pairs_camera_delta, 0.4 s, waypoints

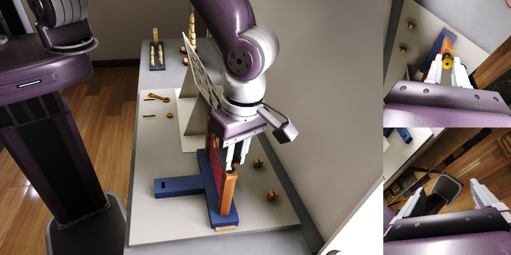R -468 72 350, 42 64 64, -27 76 -59, 94. L 81 64 482, -1 76 65, -88 30 -37, 24. Base. Camera 602, 1 -77 -64

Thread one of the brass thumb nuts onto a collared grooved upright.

R: position x=-1 y=+0 z=+0 rotation rx=+0.0 ry=+0.0 rz=+0.0 | L: position x=+0 y=+6 z=+6 rotation rx=+0.0 ry=+0.0 rz=+0.0 grip=-11 | base forward=+0 left=+0 turn_left=+0.0
